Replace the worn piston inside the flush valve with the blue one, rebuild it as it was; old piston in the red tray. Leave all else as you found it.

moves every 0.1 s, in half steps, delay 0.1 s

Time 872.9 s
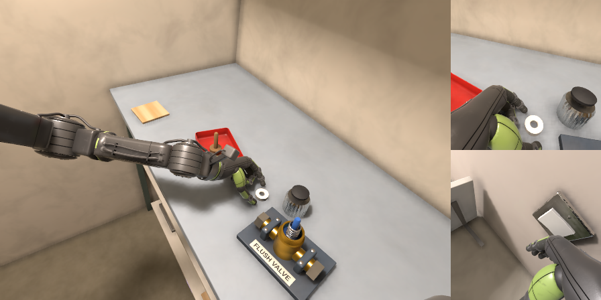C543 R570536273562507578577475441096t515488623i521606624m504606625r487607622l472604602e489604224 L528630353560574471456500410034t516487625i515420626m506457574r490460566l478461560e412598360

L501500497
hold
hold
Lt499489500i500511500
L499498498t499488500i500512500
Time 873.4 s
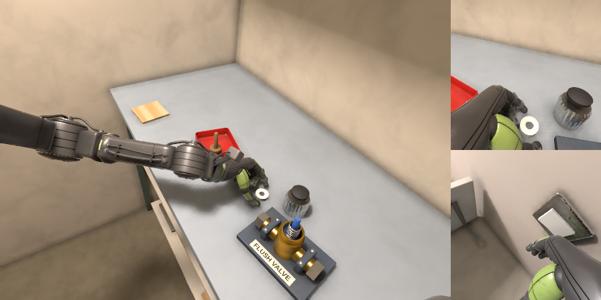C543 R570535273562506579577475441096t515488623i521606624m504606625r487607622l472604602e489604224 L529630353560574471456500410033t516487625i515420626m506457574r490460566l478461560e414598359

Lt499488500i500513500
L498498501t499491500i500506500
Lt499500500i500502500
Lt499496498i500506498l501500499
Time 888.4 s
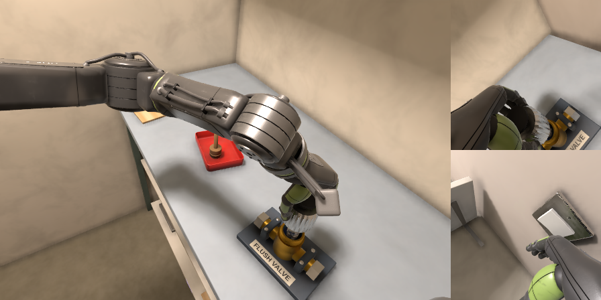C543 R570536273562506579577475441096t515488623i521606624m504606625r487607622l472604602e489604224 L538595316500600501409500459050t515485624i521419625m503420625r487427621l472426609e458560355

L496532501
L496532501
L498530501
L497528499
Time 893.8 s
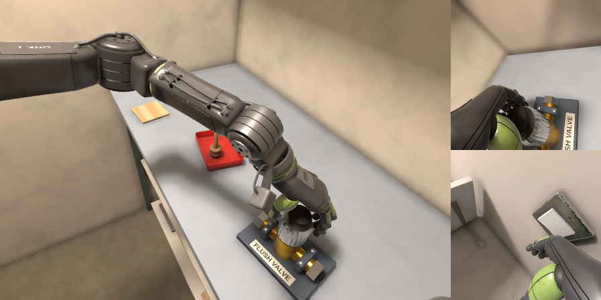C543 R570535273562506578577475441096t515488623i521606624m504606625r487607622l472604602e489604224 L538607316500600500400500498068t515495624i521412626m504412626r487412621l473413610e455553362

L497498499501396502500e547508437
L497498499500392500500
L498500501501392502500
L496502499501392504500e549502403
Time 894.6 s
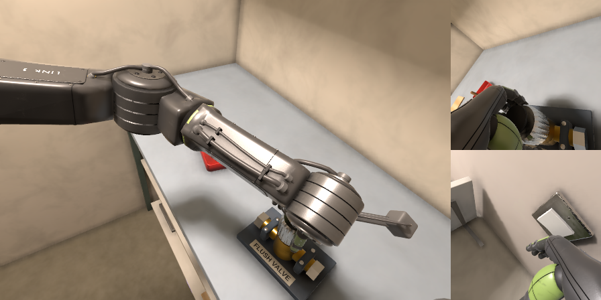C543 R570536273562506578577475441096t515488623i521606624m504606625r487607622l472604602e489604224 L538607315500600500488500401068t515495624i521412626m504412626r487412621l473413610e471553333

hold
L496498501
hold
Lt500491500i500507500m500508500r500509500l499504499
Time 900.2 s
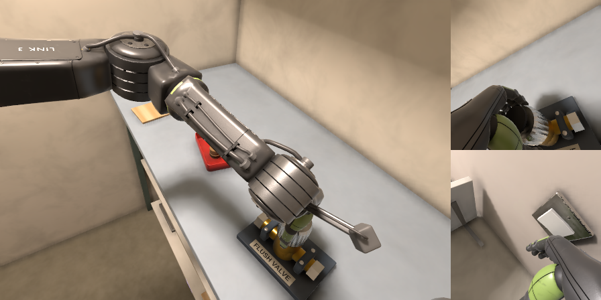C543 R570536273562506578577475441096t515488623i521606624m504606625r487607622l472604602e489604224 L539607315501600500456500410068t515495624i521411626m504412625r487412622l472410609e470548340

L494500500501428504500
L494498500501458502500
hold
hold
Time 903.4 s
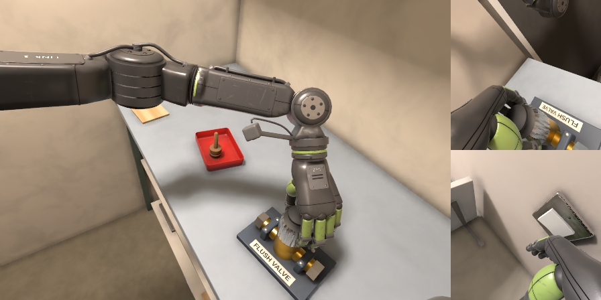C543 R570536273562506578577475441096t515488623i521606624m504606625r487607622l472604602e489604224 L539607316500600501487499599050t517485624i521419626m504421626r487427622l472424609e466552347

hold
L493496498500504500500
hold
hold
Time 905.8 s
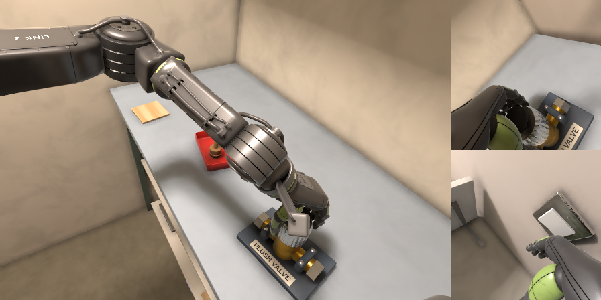C543 R570535273562507578577475441096t515488623i521606624m504606625r487607622l472604602e489604223 L539607315500600500412500453068t515495625i521412626m504412626r487412622l472410609e462546354

L496500499501390502500
L496500499501390502500
L496500499501404502500
L496500499501424502500e528508416
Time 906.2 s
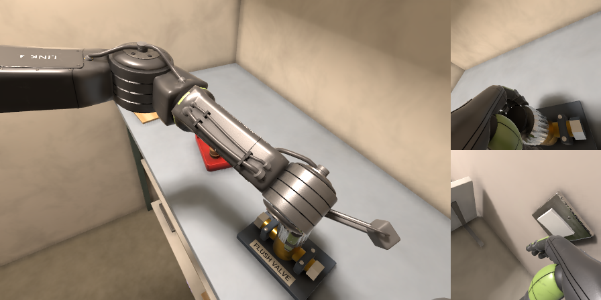C543 R570536273562506578577475441096t515488623i521606624m504606625r487607622l472604602e489604223 L539607315501600500465500406068t515495625i521412626m504412626r487412622l472410609e469549340

L494500500501452502500
hold
hold
L497498503500500500500
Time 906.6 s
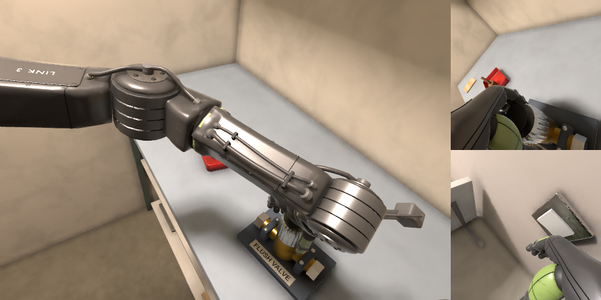C543 R570536273562506578577475441096t515488623i521606624m504606625r487607622l472604602e489604223 L538607315500600500502500400068t515495625i521412626m504412626r487412622l472410609e473550328

hold
Lt500499500i500501500m500502500r500502500l500501500
L497498499500502500500t500489500i500510500m500512500r500512500l500511500
L497498499500504500500i500510500l500512500
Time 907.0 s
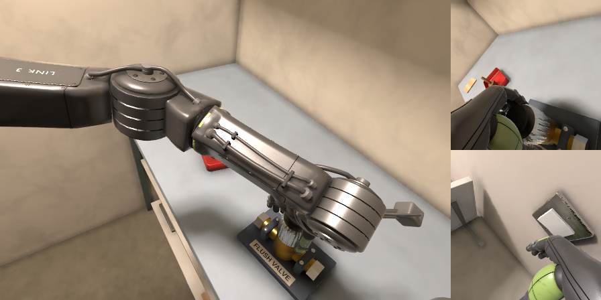C543 R570536273562506579577475441096t515488623i521606624m504606625r487607622l472604602e489604223 L538607315500600500503500400068t515495625i521412626m504412626r487412622l472411609e473551328

L496496501500512500500t500490500i500510500m500512500r500512500l500511500
L497496499500522500500i500499499m500502499r500503500l500502500
L499496498499548498500t500488498i499505499m501504498
L499496498499578498500t501475495i499512498m501507497e477486574
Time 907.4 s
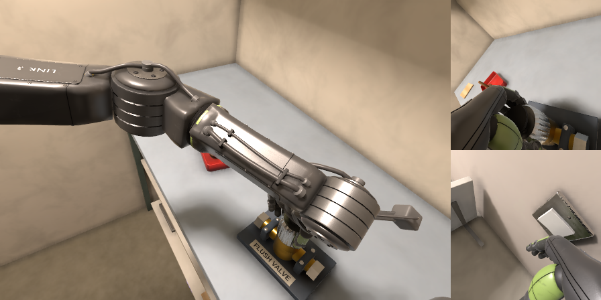C543 R570536273562506579577475442096t515488623i521606624m504606625r487607622l472604602e489604223 L538607316500600501494501400053t516487625i521418626m503421626r487425622l472423609e472550331

L498496501499592498500t502470492i499518498m501512497
L498494501499596498500t503471493
L500494500499598498500t503469492i500521497m501515497r500503500l500503500e458482580
L500494500497596499500
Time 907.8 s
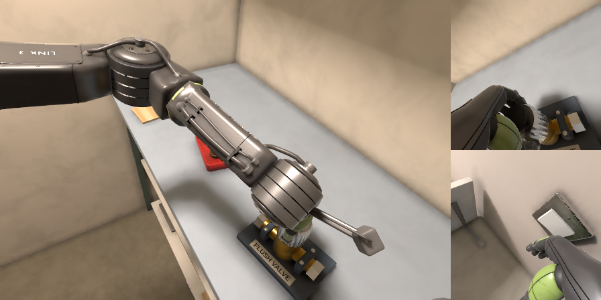C543 R570536273562506579577475442096t515488623i521606624m504606625r487607622l472604602e489604223 L538608316500600501428500431050t514484624i521417625m503419626r487424622l472422609e463547352

L499492498497596499500
L501492497499596498500e461492550
L501492497499588498500e470484537
L501492496499578498500e485482519
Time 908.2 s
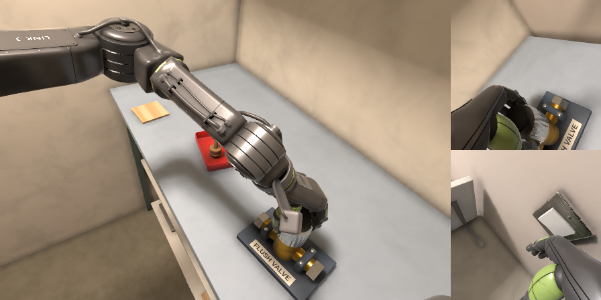C543 R570536273562507579577475442096t515488623i521606624m504606625r487607622l472604602e489604223 L538608316499600501401499487050t514484625i521418625m503420626r487427622l472425609e456545362

L501492496499572498500e489492512
L501492497499568496500t504467491i499519497e497510503
L499492498499566496500e501522497
L499492498499564498500
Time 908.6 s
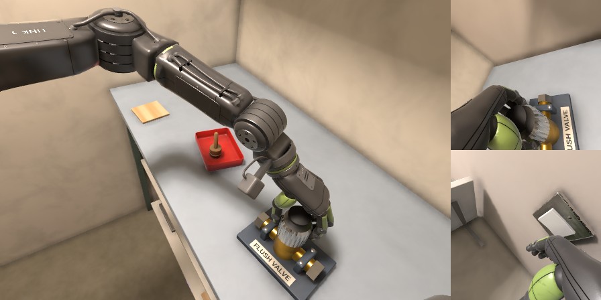C543 R570535273562507579577475442096t515488623i521606624m504606625r487607622l472604602e489604223 L538608316499600501409499542050t514485625i521419625m503421626r487427622l472425609e454544365

L499492498499568498500
L499492496499572498500e528528464
L499494496499576498500e538520448
L499494498499576498500
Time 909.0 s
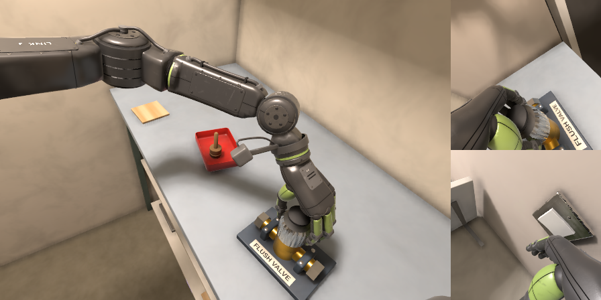C543 R570535273562507578577475441096t515488623i521606624m504606625r487607622l472604602e489604223 L539608316500600501447499585050t517485625i521419625m504421626r487427622l472425609e458551358

L497494499500574500500
L495494497500564500500
L495496497500548500500
L495494497500530500500t499468491
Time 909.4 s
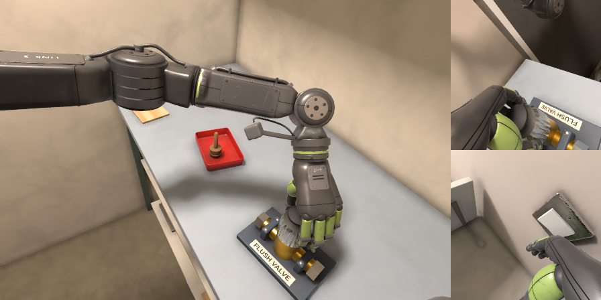C543 R570536273562506578577475441096t515488623i521606624m504606625r487607622l472604602e489604223 L539608316500600500490500600050t517484625i521418625m504421626r487427622l472425609e466552345

L493494498
hold
hold
L494494500501498502500t499478496i499512499m500508498
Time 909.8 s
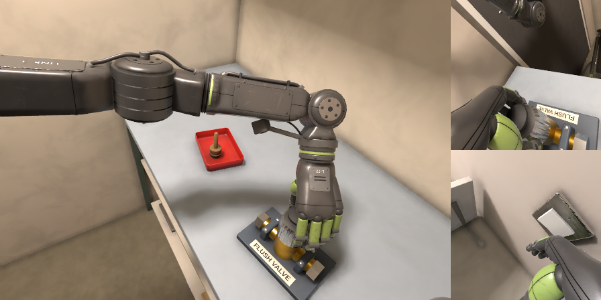C543 R570536273562506579577475441096t515488623i521606624m504606625r487607622l472604602e489604223 L539608316501600500503500600050t517485624i521419625m504421626r487427622l472425609e470551338

L494494500501496502500t500495500i500503500m500502500
L494494500500488500500t500502500i500499500m500499500r500498500l500498500
L494494500500476500500t501503500i500497500m500497500r500496500l500496500
L494496502501454502500t500507500i500493500m500493500r500491500l500491500e463504570
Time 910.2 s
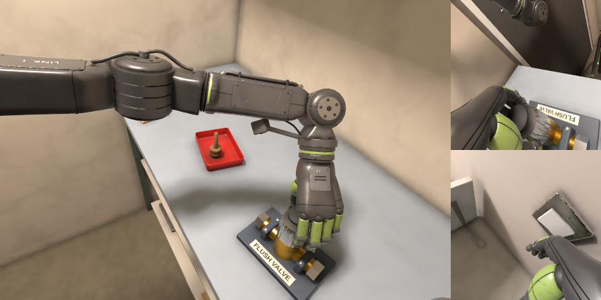C543 R570536273562506579577475441096t515488623i521606624m504606625r487607622l472604602e489604223 L539607316501600500497500600054t517487625i522417626m503420626r487426622l472424609e467552344

L494498502501436502500t500510499i500490499m500491499r500487500l501489500
L494498500500428500500t499508499i500495499m500494499r500489500e449488577
L496498499499426498500t499503500i499501500
L496498499498426501500t499499500l500497499e468464546
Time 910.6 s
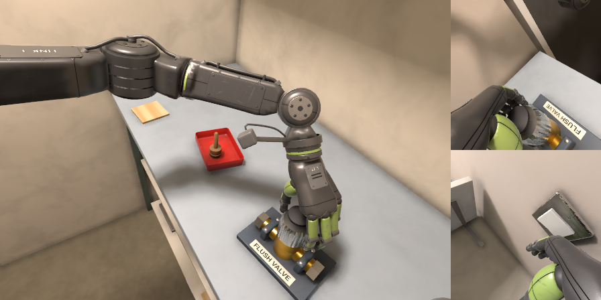C543 R570535273562506579577475442096t515488623i521606624m504606625r487607622l472604602e489604223 L539607316500600501451499587071t516496624i522409625m503412625r487413622l473412609e457549360

L497498497498428501500t499498500
L497498497498432501500t499498500
Re499498503 L496496495498436501500m501501500e497464505
Re497498503 L496498495498438501500e500494500
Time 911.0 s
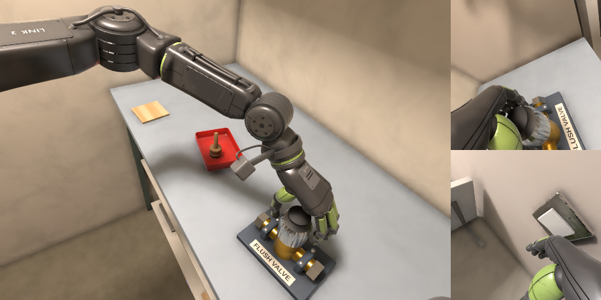C543 R570536273562506579577475441096t515488623i521606624m504606625r487607622l472604602e490604223 L539607316500600501417499555068t515495624i521412626m503412625r487412622l473410609e455541364

L497498497500432500500e499530498
L498500501500424500500e505550490
L500498500500418500500
L499500498501408502500
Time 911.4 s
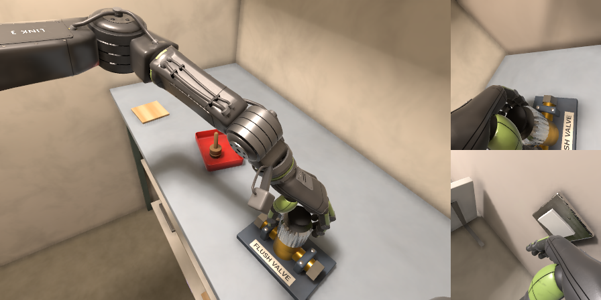C543 R570535273562506578577475441096t515488623i521606624m504606625r487607622l472604602e489604223 L538608316500600500400500499067t515494624i521412626m504412625r487412622l473410609e456546363

L499498498501398502500
L499498498501394502500e552508425
L499498498501392502500
L498500501503394501500
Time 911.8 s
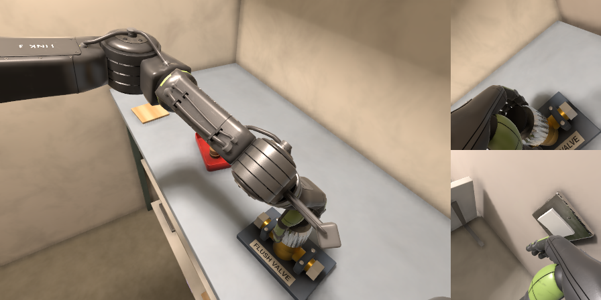C543 R570536273562506578577475441096t515488623i521606624m504606625r487607622l472604602e489604224 L539607315500600499422500438067t515494624i521412626m504412625r487412622l473410609e463548353

L496500499503398501500
L494500500501414502500e532502415
L494500500501438502500
L496496501501466502500
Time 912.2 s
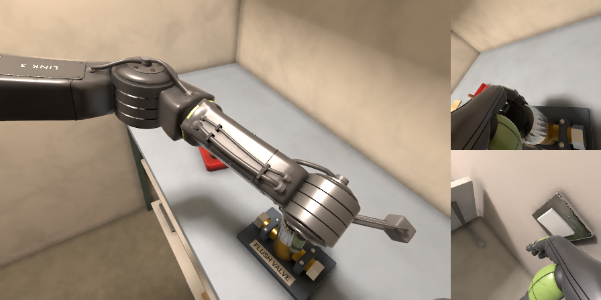C543 R570536273562506578577475441096t515488623i521606624m504606625r487607622l472604602e489604224 L539608315500600500483500401067t515494624i521412626m504412625r487412622l473410609e471551334

hold
hold
hold
L498498501500502500500t500491500i500508500m500508500r500508500l500510501
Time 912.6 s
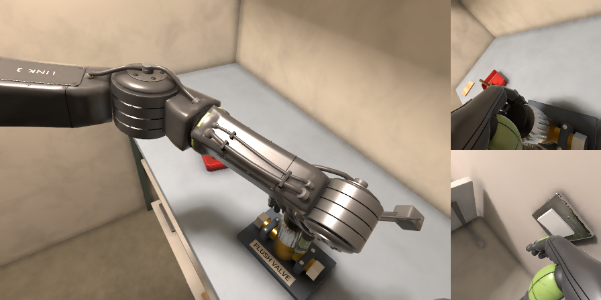C543 R570536273562506578577475441096t515488623i521606624m504606625r487607622l472604602e489604224 L538607315500600500499500400067t515494624i521412626m504412625r487412622l473410609e473551329

L498498501500506500500t500488500i500511500m500512500r500512500l500514501
L496498501499516498500t500488500i500511500m500512500r500512500l500512500
L497496499499530498500t500499500i501500500m499500500r500503500l500501500
L499496496499562498500t500488498i500505499m500501499e483486558
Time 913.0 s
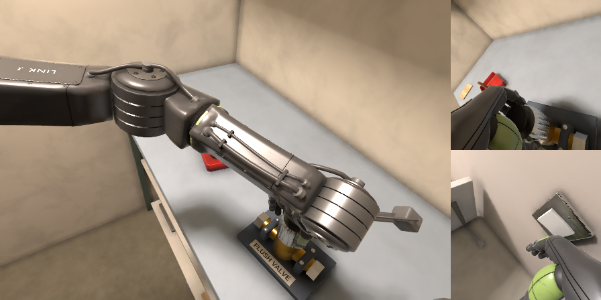C543 R570536273562506579577475441096t515488623i521606624m504606625r487607622l472604602e489604224 L538608316500600500493500400053t515487624i521418626m504420626r487423622l473423609e472551331

L499496496499594498500t501475495i500512498m500505498
L498496501500608500500t503470493i500518498m501509498
L498496501500608500500t503472494m501510498e454482588
L498494501497608499500t504469492i499521497m501514497r500504500l500504500
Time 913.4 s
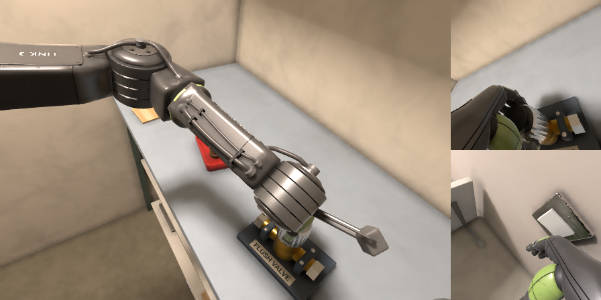C543 R570535273562506579577475442096t515488623i521606624m504606625r487607622l472604602e489604223 L538608315500600501436500423051t514484624i521417625m503418625r487422622l473420610e466548347

L500494500497606499500
L500494500499598496500e460490552
L499494498499588496500m501512498e475480533
L499494498499580498500
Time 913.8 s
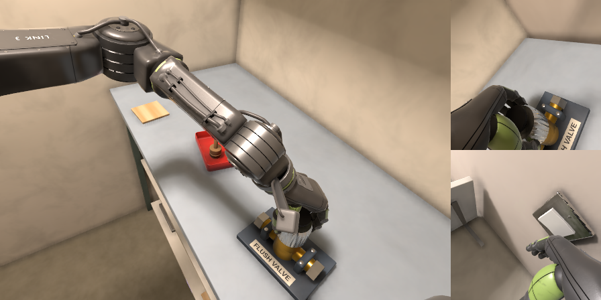C543 R570536273562507579577475442096t515488623i521606624m504606625r487607622l472604602e489604223 L538608316499600501400499490050t515484624i521418625m504419625r487425622l473424610e456545362

L501494497499572498500
L502494499499568498500
L502494499499566498500
L500494500499568498500
